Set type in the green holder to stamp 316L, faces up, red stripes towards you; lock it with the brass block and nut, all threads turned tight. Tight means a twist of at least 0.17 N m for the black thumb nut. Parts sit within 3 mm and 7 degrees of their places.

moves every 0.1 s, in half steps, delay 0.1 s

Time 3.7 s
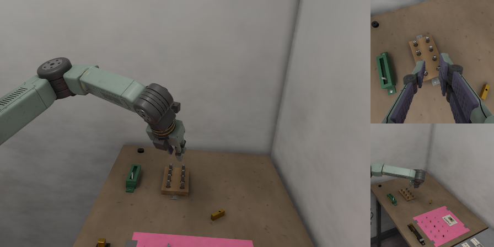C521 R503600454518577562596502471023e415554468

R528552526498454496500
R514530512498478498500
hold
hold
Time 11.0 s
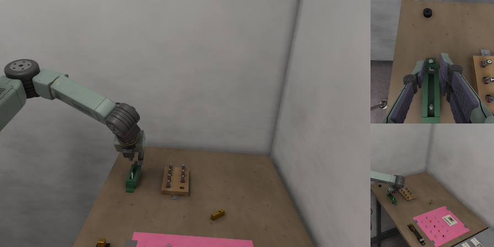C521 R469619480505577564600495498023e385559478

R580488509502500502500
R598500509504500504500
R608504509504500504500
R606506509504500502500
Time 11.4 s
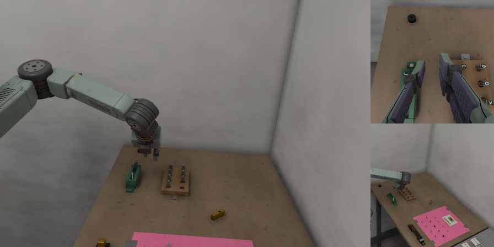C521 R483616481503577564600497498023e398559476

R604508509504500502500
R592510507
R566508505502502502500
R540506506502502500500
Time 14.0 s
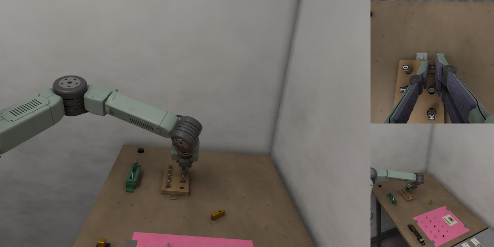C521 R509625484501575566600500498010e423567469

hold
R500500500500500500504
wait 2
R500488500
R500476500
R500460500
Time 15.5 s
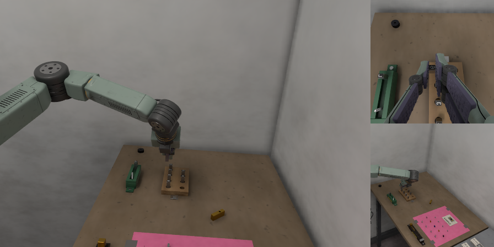C521 R492613480502574567600499498010e407558473

R400502481
R420510485
R446520491
R474526494
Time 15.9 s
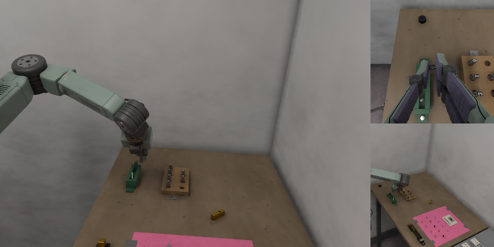C521 R472614477502575567600499498010e391555476

R490526498
R500516500
hold
hold
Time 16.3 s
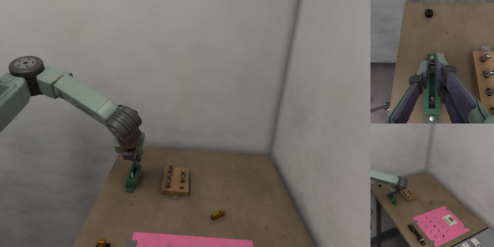C521 R468619476501575566600500498010e389557477

hold
R500504500500500498500
R498506500500500496500
R498510502500500496500
R500510504
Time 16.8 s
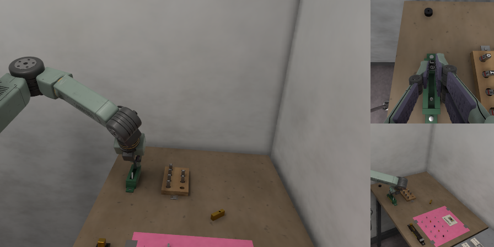C521 R468620476503575566600498498010e388557477

R500510504
R500510502
R500508502
R500506502
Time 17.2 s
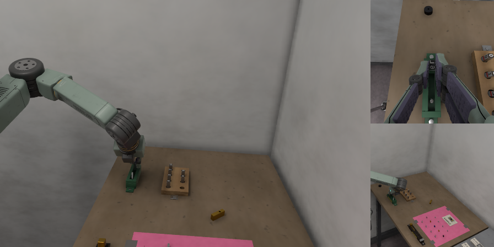C521 R468622477503575566600498498010e388559478

R500502502
hold
hold
R500500500500500500513
hold
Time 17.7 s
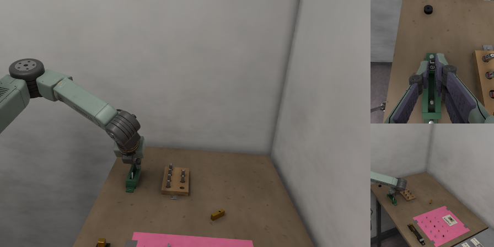C521 R468622477503575566600498498010e388559478

hold
hold
hold
hold
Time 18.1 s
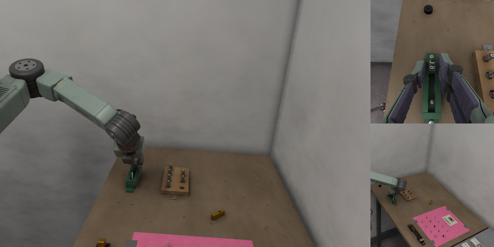C521 R468622477503575566600498498023e388559478

R500494500
R500482500
R508474500
R524470500
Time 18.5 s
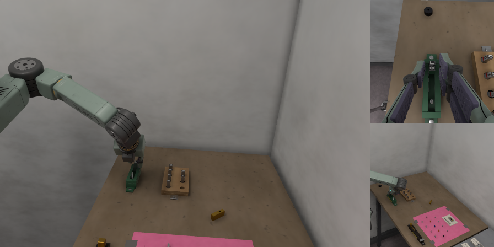C521 R468620477503575566600497498023e388558478

R550478497498500502500
R578490493
R596504491496500502500
R602510491496500502500
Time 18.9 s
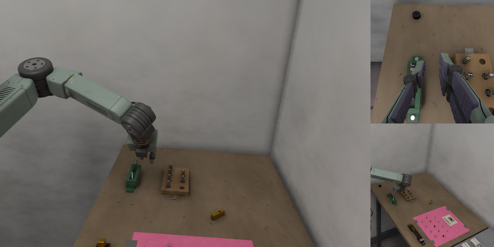C521 R480616476502576565600499499024e396557476

R592510493496500502500
R566506495
R540504498498502500500
hold
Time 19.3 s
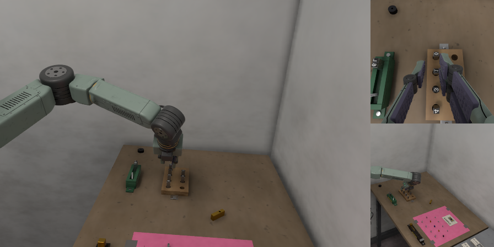C521 R497618475500577563600500499024e413560471

hold
hold
hold
R500506500
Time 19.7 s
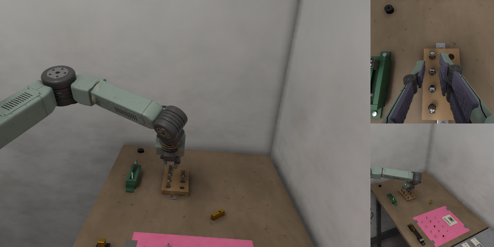C521 R498618475501578563600500498023e414561471

R500512500
R500524500
R500530500
R500528500
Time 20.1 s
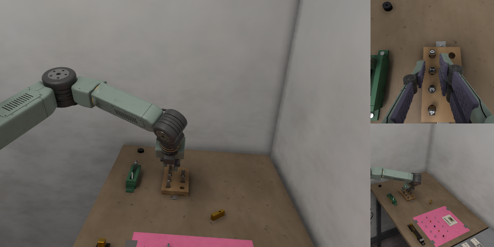C521 R498621475501578563600500498024e415562471

R500520500
hold
hold
hold
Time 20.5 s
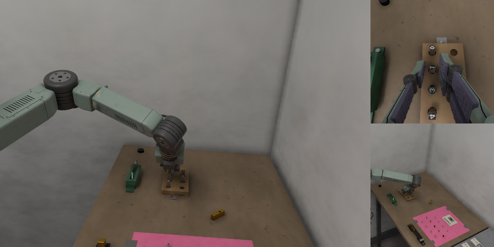C521 R498625475501578563600500498023e415564472

R500500500500500500484
hold
hold
hold
hold
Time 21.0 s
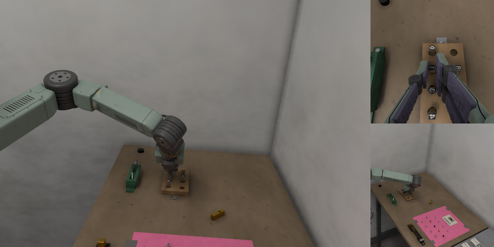C521 R498625475501578563600500498011e415564472

hold
hold
R500500500500500500496
R500500500500500500504
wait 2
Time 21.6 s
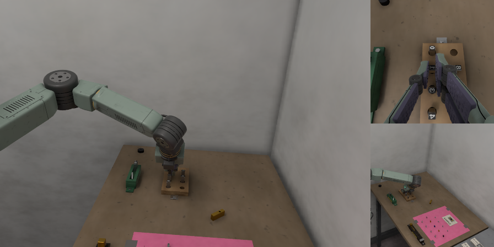C521 R498625475501578563600500498010e415564472

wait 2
R500490500
R500478500
R500460500
R498450500
R484454500
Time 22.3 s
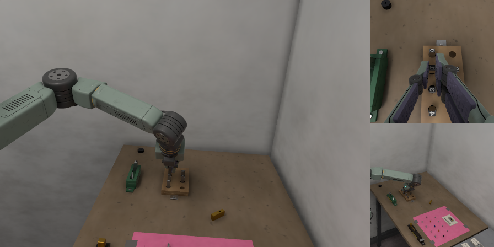C521 R498619475501578563600500498010e414560471

R464468500
R436484499
R412494497e426490523
R400500495e416494523
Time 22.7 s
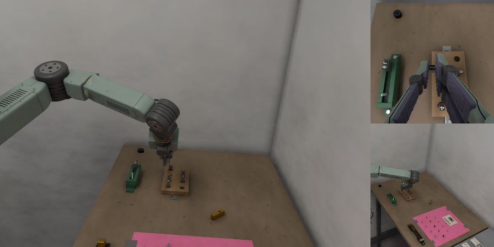C521 R491614475501578563600500498010e408557472

R402504495
R420512497
R448520499
R476526500
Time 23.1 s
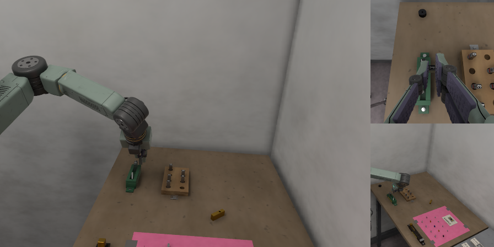C521 R472614474502577563600499498010e391556476

R492524500
R500514500
R500506500
hold
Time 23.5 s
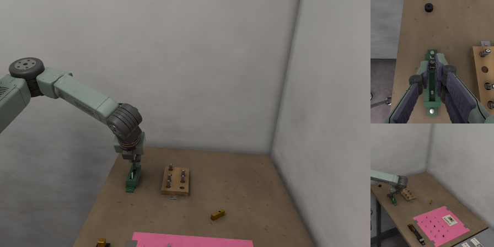C521 R468619474501578563600500498010e389558477

hold
R500502500
R500506500502500500500
R500510502
R500510502
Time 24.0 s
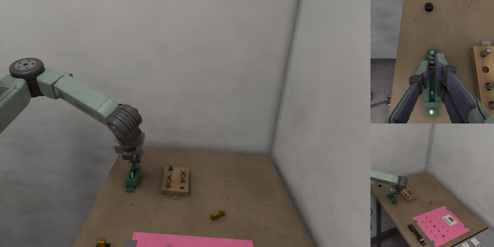C521 R468619474501577563600500498010e389558477

R500510502
R500510502
R500508504
R500506504
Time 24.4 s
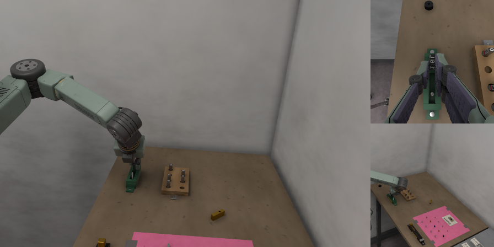C521 R468621474501577564600500498010e389559478

hold
hold
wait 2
R500502500500500500513
hold
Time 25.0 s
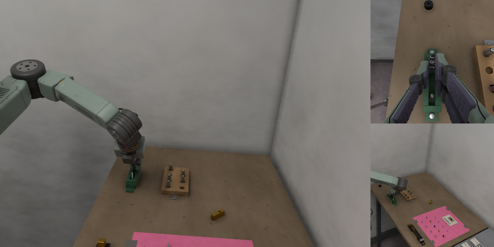C521 R468622475501577564600500498010e389559478

hold
hold
hold
hold
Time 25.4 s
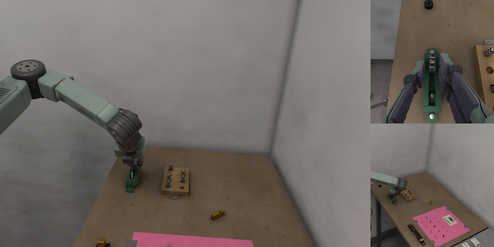C521 R468622475501577564600500498023e389559478

R500492500
R500482500
R508474498
R524472494
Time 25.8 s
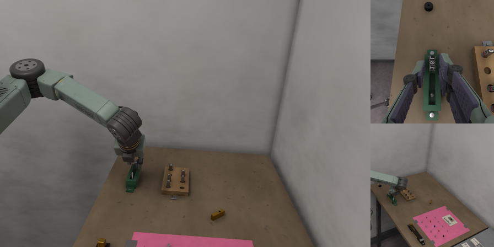C521 R468620475501577564600500498023e389559478

R550478485498500500500
R578492477
R596502471498500500500
R602508469
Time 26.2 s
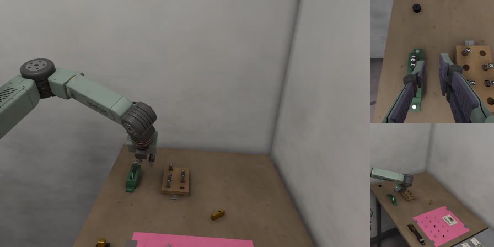C521 R480617471501578563600500498023e398557476

R588508473498500500500
R568508479
R538506488
R516502496
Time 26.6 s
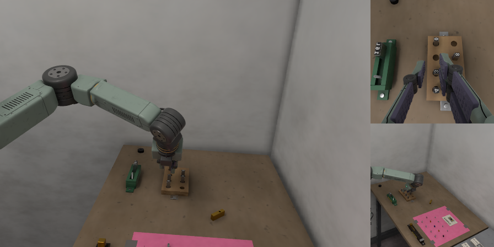C521 R497618466500579562600501499023e416560470

R504500500
hold
hold
R500506500
R500514500
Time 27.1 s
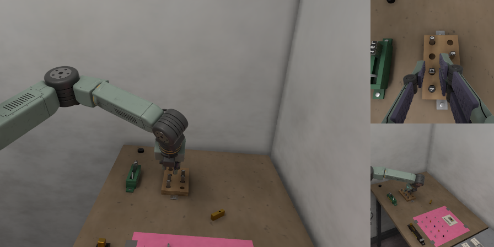C521 R498618466501579562600500499023e418561469

R500524500
R498530500
R498528500
R500520500
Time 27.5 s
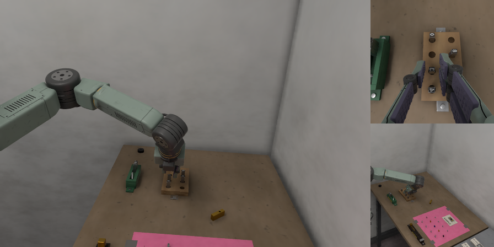C521 R498622466501579562600500499023e418563470

hold
hold
R500500500
R500500500500500498484
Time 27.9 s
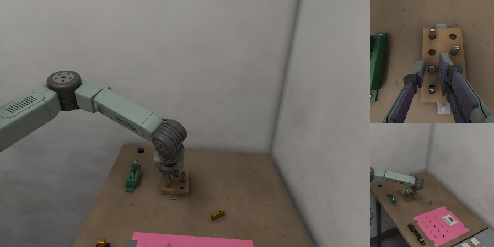C521 R498625466501579562600500499023e418564470

hold
hold
hold
hold
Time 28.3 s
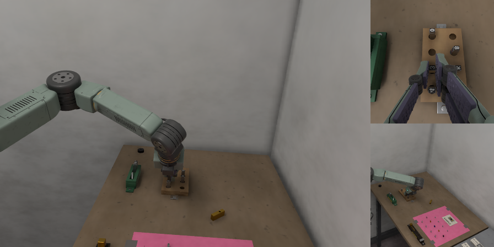C521 R498625466501578562600500499011e418564470

hold
R500500500500500500496
hold
R500500500500500500504
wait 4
R500490500
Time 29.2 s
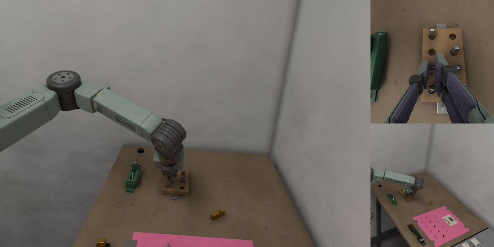C521 R498625466501578562600500499010e418564470

R500478500
R500460500
R498448502
R484454502
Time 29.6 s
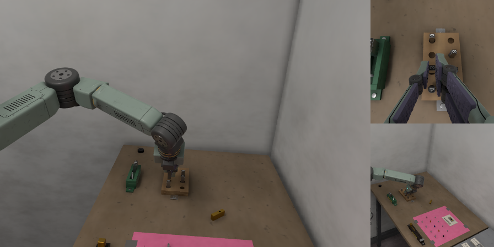C521 R498618466501579562600499498010e417560469

R464468506
R434484513
R412494517
R400500519
